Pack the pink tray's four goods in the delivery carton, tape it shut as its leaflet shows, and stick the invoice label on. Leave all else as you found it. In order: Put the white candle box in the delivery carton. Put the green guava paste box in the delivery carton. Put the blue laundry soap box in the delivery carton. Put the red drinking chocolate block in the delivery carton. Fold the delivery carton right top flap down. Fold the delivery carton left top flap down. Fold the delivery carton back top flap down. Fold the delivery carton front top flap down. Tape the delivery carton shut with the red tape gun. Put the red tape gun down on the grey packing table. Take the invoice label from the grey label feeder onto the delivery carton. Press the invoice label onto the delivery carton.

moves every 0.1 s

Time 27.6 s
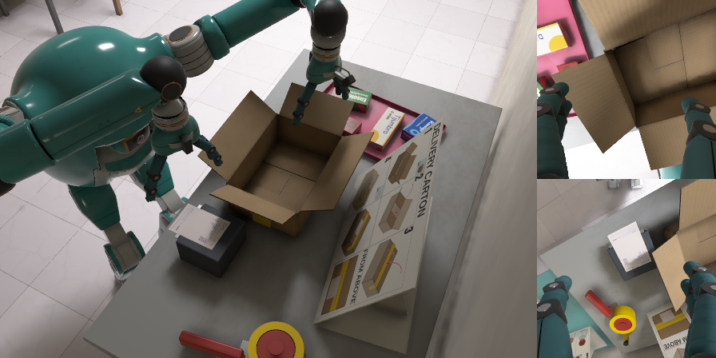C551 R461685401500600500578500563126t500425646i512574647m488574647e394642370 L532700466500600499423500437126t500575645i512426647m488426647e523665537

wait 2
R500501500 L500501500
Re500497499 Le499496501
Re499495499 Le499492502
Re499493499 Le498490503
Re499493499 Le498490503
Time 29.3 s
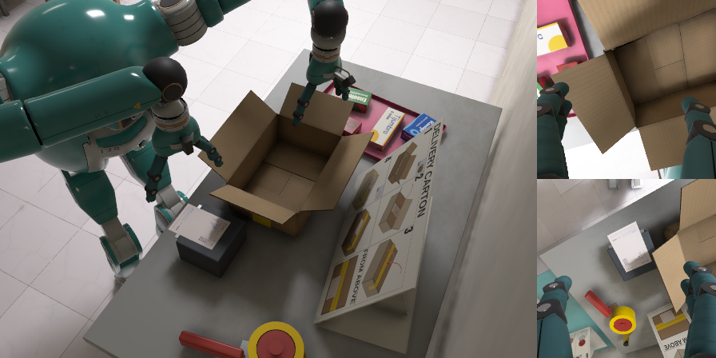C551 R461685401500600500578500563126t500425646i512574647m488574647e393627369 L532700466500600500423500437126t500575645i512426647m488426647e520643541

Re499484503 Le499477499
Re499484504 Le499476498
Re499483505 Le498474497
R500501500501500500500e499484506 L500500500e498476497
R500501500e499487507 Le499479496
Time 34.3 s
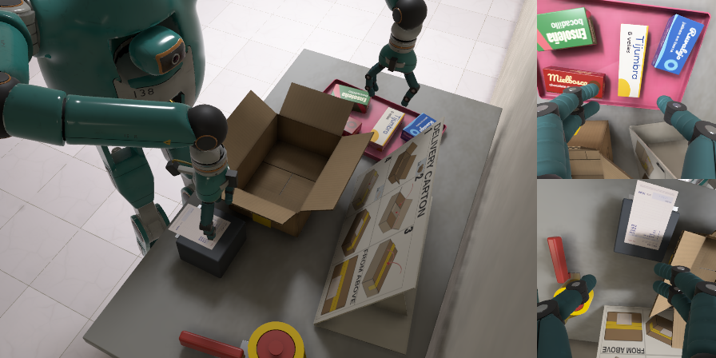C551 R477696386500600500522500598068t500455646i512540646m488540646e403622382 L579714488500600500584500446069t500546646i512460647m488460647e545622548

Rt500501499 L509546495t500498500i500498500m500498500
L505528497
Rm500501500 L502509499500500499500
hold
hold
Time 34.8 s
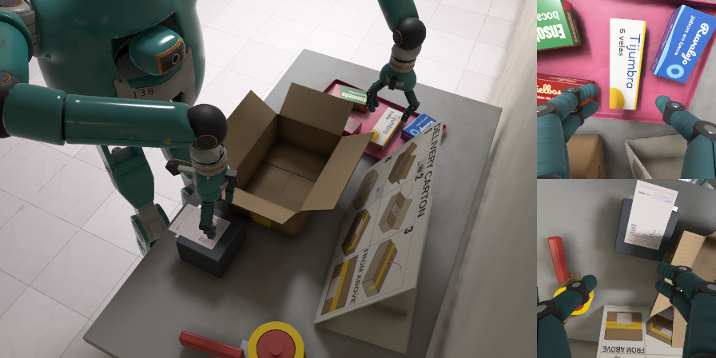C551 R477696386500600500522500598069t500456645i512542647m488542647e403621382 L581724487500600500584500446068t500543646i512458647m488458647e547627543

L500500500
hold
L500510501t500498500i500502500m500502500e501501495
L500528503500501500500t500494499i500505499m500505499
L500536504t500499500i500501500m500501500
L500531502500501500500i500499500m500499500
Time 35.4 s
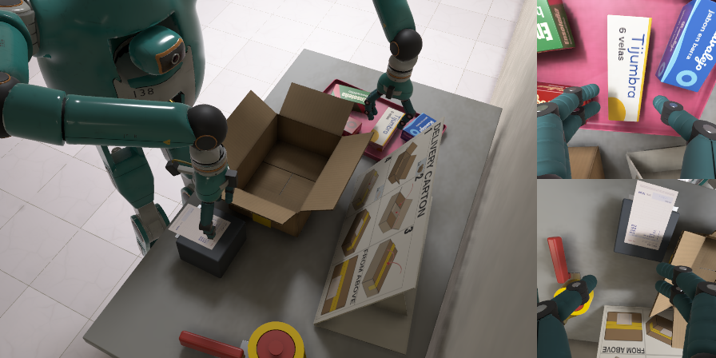C551 R477697386500600500522500598069t500456645i512542647m488542647e403622382 L581734488500600500584500445061t500540646i512461646m488461646e548631539

L500523500t500503500
L500521500
L500517500
hold
L500501500
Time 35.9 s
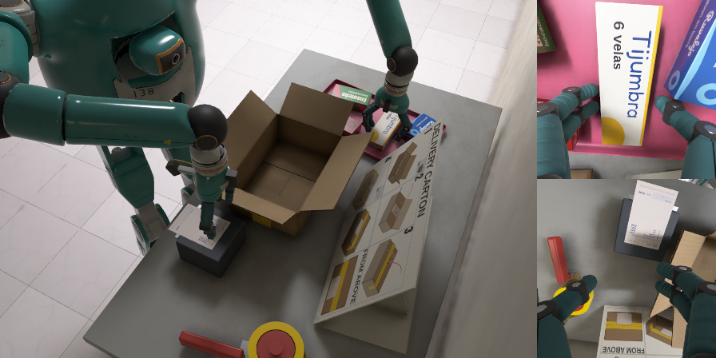C551 R477696386500600500522500598069t500456645i512542647m488542647e403622382 L581743488500600500583500445066t500543646i512459647m488459647e549636536

hold
hold
Lt500492500i500508500m500508500
Lt500488500i500512500m500512500
Lt500488500i500512500m500512500
Lt500496499i500503499m500503499
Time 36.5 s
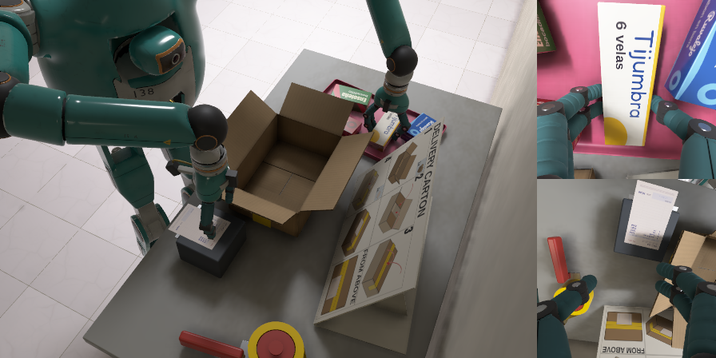C551 R477696386500600500522500598069t500456645i512542647m488542647e403622382 L581743488500600500583500445048t500533645i512468647m488468647e549636536

Lt500487497i500509498m500509498
Lt500476492i500518495m500518495
Lt500470489i500523493m500523493
Li500523493m500523493
L500496500t500471489i500525493m500525493
L500491500
L499482500t500471490
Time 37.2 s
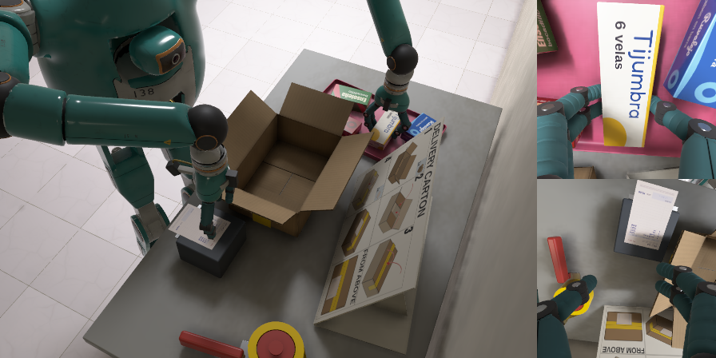C551 R477696386500600500522500598069t500456645i512542647m488542647e403622382 L581742488500600500583500445045t500531645i512468646m488469646e549635537

L499472500
L497462501
L495454502
L493450503
L492449504
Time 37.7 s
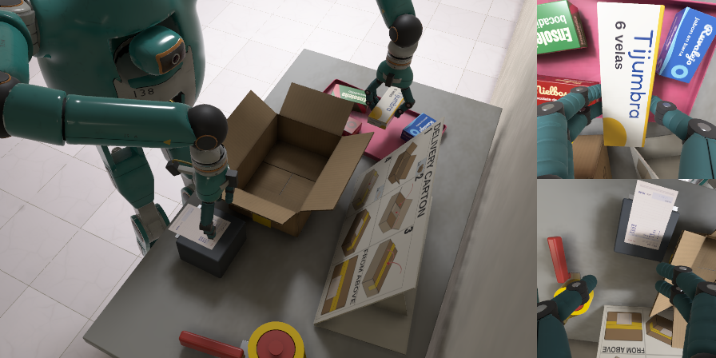C551 R477696386500600500522500598069t500456645i512542647m488542647e403621382 L579720489500600500583499445045t500531645i512469646m488469646e546625546

L491452502e491479516
L488456498e492482512
L482465492501505501500e495490507
L476475485501513501500e498494501
L470484478500520500500e500495495
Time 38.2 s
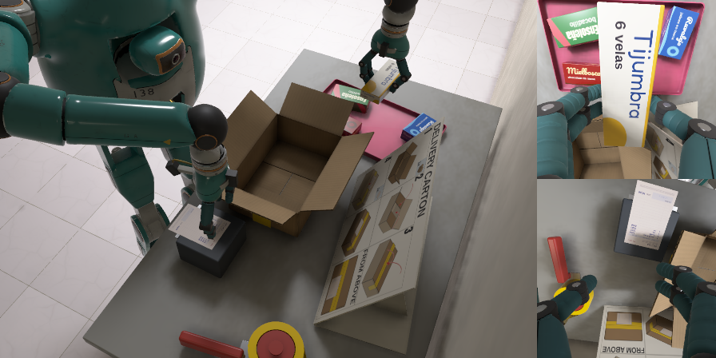C551 R477696386500600500522500598069t500456645i512542647m488542647e403621382 L570699486500600500578500437045t500531645i512469646m488469646e542617552

L464493472500524500500e503496486
L461498468500524500500e505497478
L460502467501524501500e506499475
L460500467500525501500e505498472
L461500468500524500500e503495469
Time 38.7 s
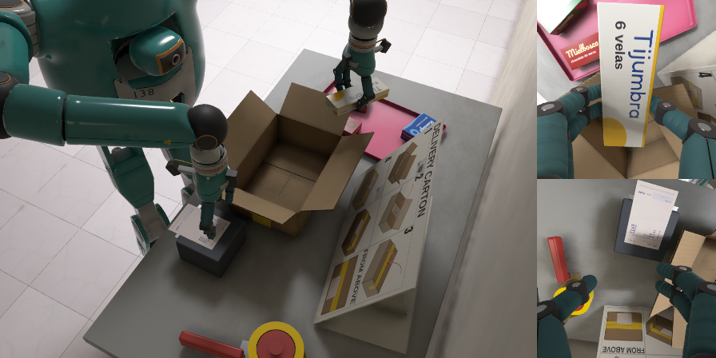C551 R477696386500600500522500598069t500456645i512542647m488542647e403621382 L549697469500600500542500409045t500531645i512469646m488469646e545616541

L461502468500524500500
L461501467500524500500
L460502468500524501500
L460501467500525501500
L460501467500525500500e495499458
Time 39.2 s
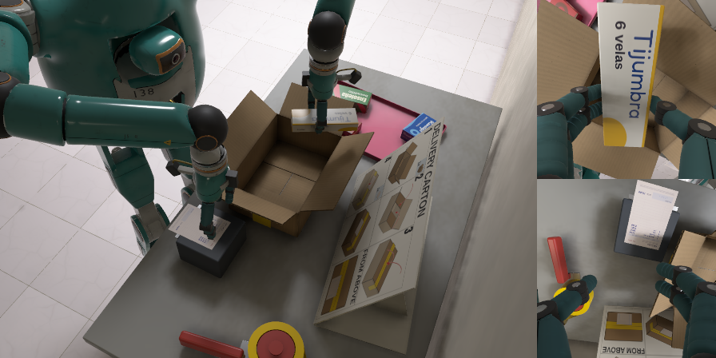C551 R477696386500600500522500598069t500456645i512542647m488542647e403622382 L527699451500600501497501400045t500531645i512469646m488469646e545616520

L460501467499524500500e492498456
L460500467499524500500
L461501467500524500500
L471499475500518500500
L485500489
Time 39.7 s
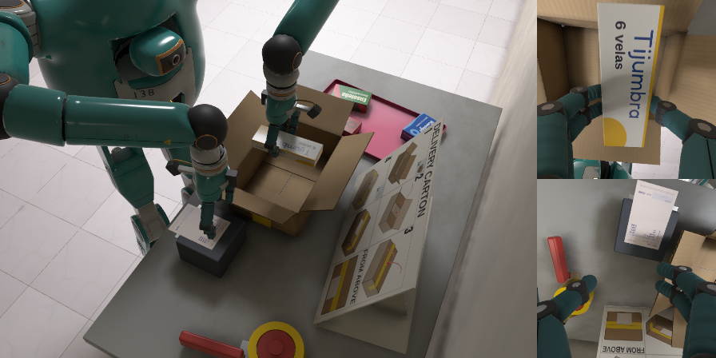C551 R477696386500600500522500598069t500456645i512542647m488542647e403622382 L506699435500600501455501411045t500531645i512469646m488469646e539616498

hold
L501500501499500501500
R500500500
hold
L500511500
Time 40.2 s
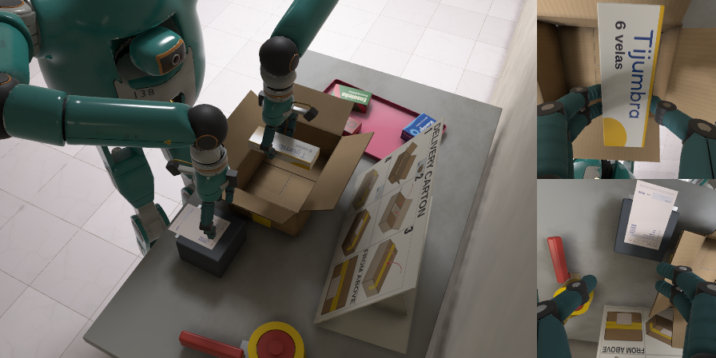C551 R477696386500600500522500598069t500456645i512542647m488542647e403622382 L505699434499600500454500411045t500531645i512469646m488469646e539616497

L500531500500500499500
L501546500
L501549499e499525488
L500548500e498524489
L500547500e498526489
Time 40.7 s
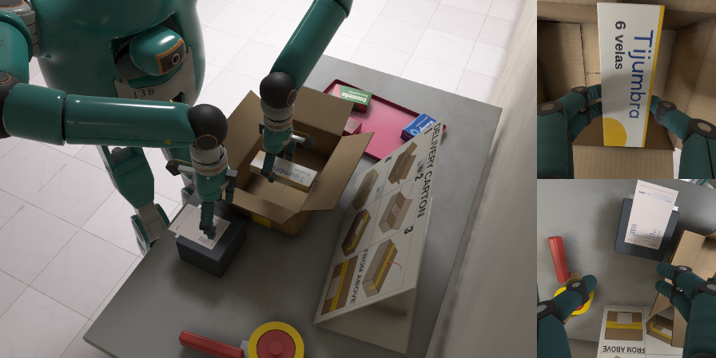C551 R477696386500600500522500598069t500456645i512542647m488542647e403621382 L505722434500600500454500411045t500531645i512469646m488469646e539628492

L500544501
L501536500
L501527500
L500521500
L500513500
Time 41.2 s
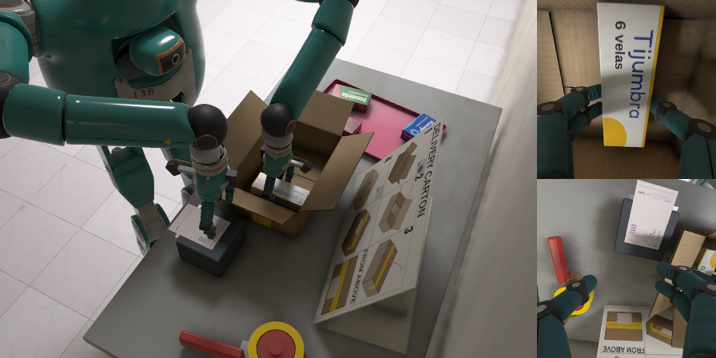C551 R477696386500600500522500598069t500456645i512542647m488542647e403621382 L505741434500600500454500411045t500531645i512469646m488469646e538640488

L500505500
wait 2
Lt500478494i500518496m500518496
L500498500t500493499i500506499m500506499
L500493501t500501500i500499500m500499500
L500486501t500502500i500498500m500498500
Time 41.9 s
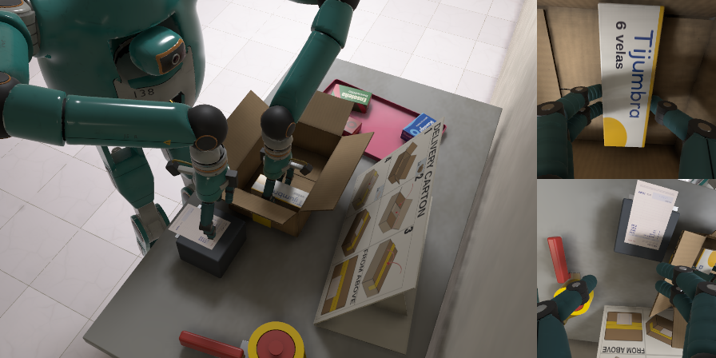C551 R477696386500600500522500598069t500456645i512542647m488542647e403622382 L505741434500600500454500411048t500533645i512468646m488468646e538640488

L501470502t500503500i500497500m500497500
L501455504t500503500i500496500m500496500
L501447505t500512500i500488500m500488500e503464514
L501447505t500512500i500488500m500488500
L503449506
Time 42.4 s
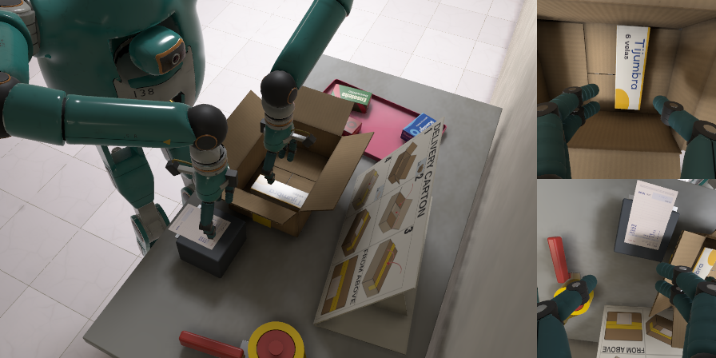C551 R477696386500600500522500598069t500456645i512542647m488542647e403621382 L506717436500600499454500411067t500543645i512458647m488458647e540625495

L505454509
L509462516
L513472524501499501500
L519484533501498501500
L524493540500497500500e508493547
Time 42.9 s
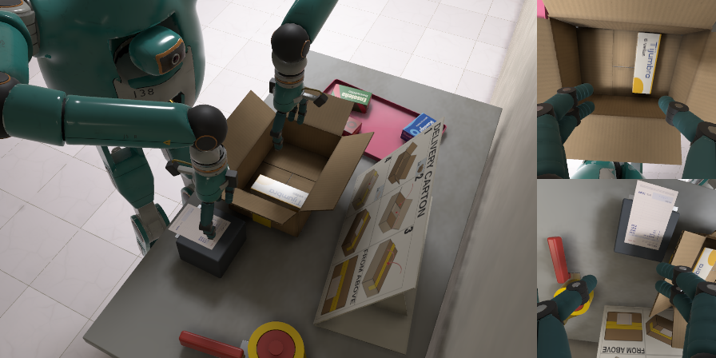C551 R477696386500600501522499598069t500456645i512542647m488542647e403622382 L513699447500600500455500411076t500547645i512454646m488454646e544616511

L527498545500497500500e505495551
L527499546
L527498546501498500500
L527499546501497500500
L526499545500497500500
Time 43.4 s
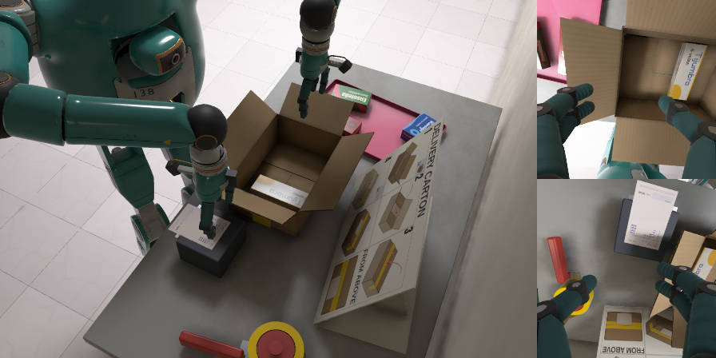C551 R477696386500600501522500598069t500456645i512542647m488542647e403622382 L528698472500600500460500409076t500547645i512454646m488454646e544615541

L526499545500498501500
L526499545500498501500
L527499544501498500500
L527499544501498500500
L527499545500497500500
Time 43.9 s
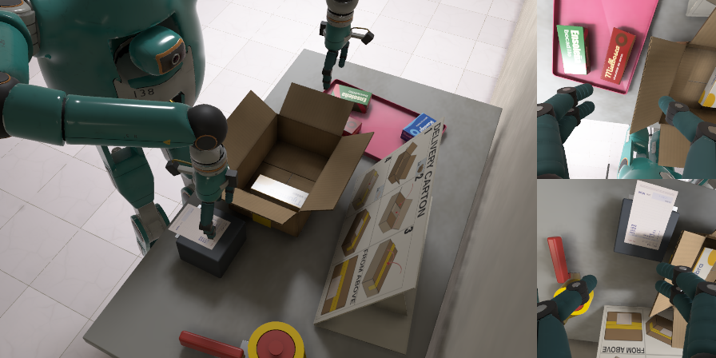C551 R477696386500600501522500598069t500456645i512542647m488542647e403622382 L543697496499600500463500407076t500547645i512454646m488454646e535617568

L526500544500497500500
L525503542
L522508536500498500500e484505521
L518516530
L513527520500498499500
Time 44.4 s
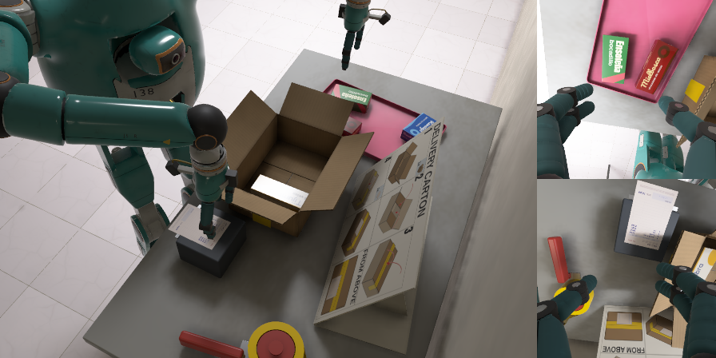C551 R477696386500600500522500598069t500456645i512542647m488542647e403621382 L556701518499600499467499406076t500547645i512454646m488454646e525619583

L508539513
L504546506
L502546502
L500529500
L500510500
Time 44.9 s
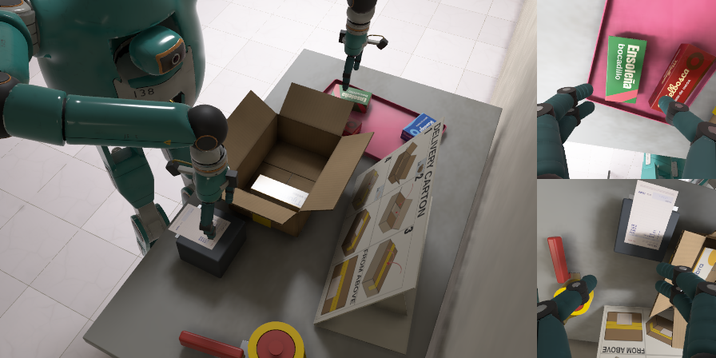C551 R477696386500600500522500598069t500456645i512542647m488542647e403622382 L558722521500600500468500405076t500547645i512454646m488454646e531620576

hold
hold
L498519503501504500500i500501500
L496537505501507500500
L497537504500505500500
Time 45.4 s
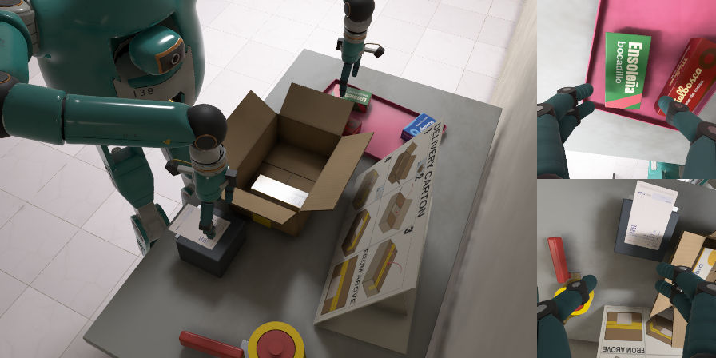C551 R477696386500600500522500598069t500456645i512542647m488542647e403622382 L557731523500600501463501407076t500547645i512454646m488454646e534621572

L499526502500502499500
L500521501
L500519500
L500512500
hold
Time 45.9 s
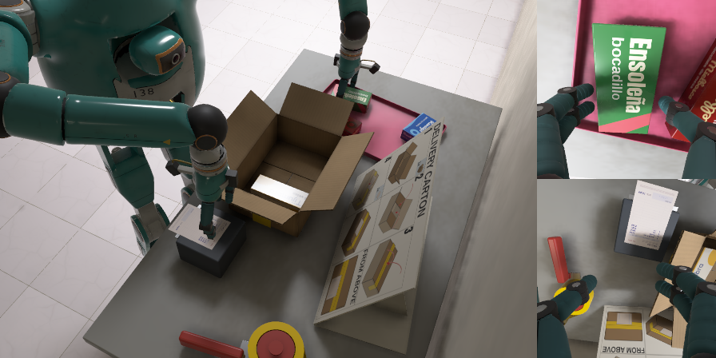C551 R477696386500600500522500598069t500456645i512542647m488542647e403621382 L557742523500600501461501408075t500547645i512454646m488454646e539625566

hold
hold
L500500500
Lt500496500i500504500m500505500
Lt500488500i500512500m500512500
Lt500488500i500512500m500512500
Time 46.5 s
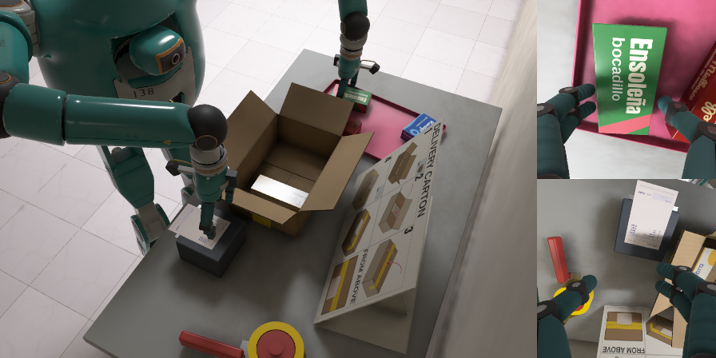C551 R477696386500600500522500598069t500456645i512542647m488542647e403621382 L557742523500600501461501408068t500543645i512458646m488458646e538625566

Lt500488500i500512500m500512500
Lt500494500i500505500m500505500
Lt500485497i500512498m500512498
Lt500474492i500520495m500520495
Lt500471490i500522494m500522494
L500499500t500469490i500525494m500525494
L500492500t500471490
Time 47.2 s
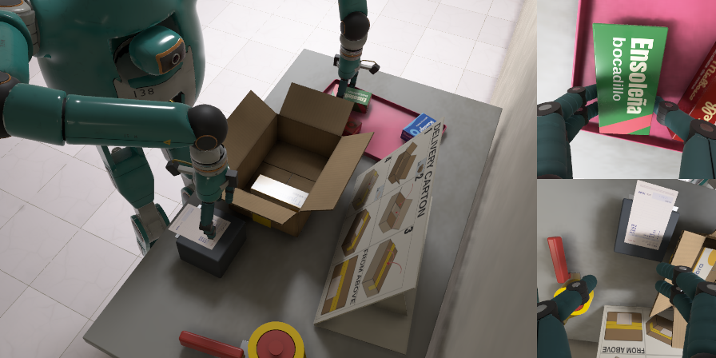C551 R477696386500600500522500598069t500456645i512542647m488542647e403621382 L557742523500600501461501408051t500534645i512465646m488465646e539625566

L501482500t500471491i500524494m500524494
L501470499499500501500t500472491
L500460499
L499452500t500473492i500523495m500523495
L499447499m500522495
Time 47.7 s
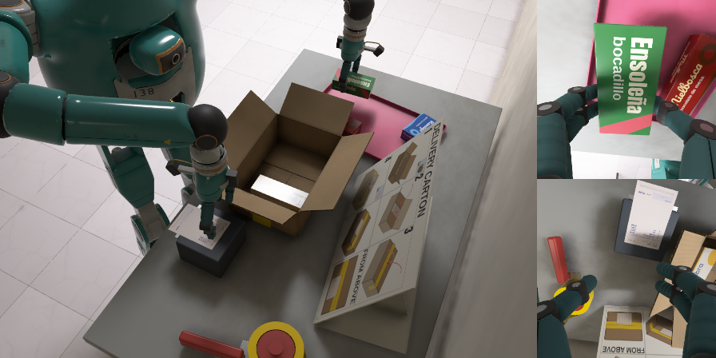C551 R477696386500600500522500598069t500456645i512542647m488542647e403621382 L557724523500600500462500408051t500534645i512465646m488465646e531620576

L499446498
L498449496
L493458489500501500500
L488468480
L483480469500501500500
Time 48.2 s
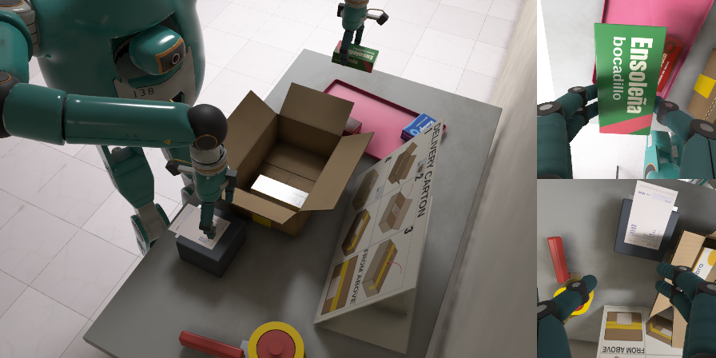C551 R477696386500600500522500598069t500456645i512542647m488542647e403621382 L554700518500600500461500408051t500534645i512465647m488465646e524617583

L478490461500501500500
L475496456500502500500
L474499454500502500500
L472501453500502500500
Re500499500 L472501453e524498454
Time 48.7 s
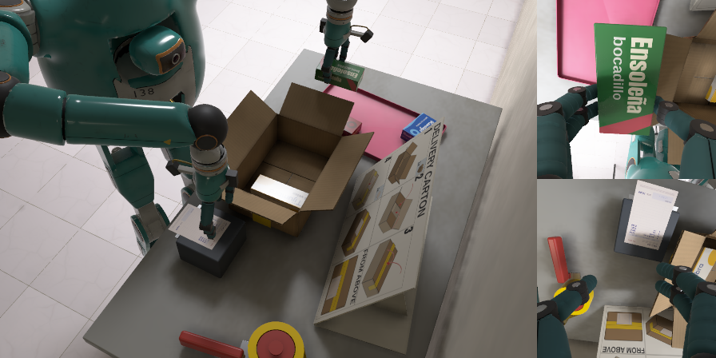C551 R477696386500600500522500598069t500456645i512542647m488542647e403621382 L540698494500600500458500409051t500534645i512465647m488465646e536618566

L473501453500501500500t500474492i500522494
L473500452500502499500
L472501452
L472501452499502500500e510499444
L473501452499502500500e505498444
